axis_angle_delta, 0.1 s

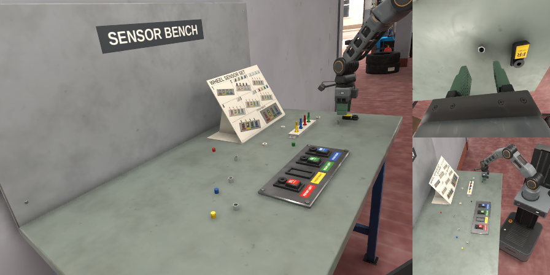R -2 -519 67, 0 0 -100, -89 -46 0, 46. Base. Camera 962 292 435, -34 -87 -34, -90 41 -13

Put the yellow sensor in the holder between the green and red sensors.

position: -4.6 -2.6 -0.2; rotation: -0.72 0.63 0.29 0.4
base: 0.0 0.0 0.0
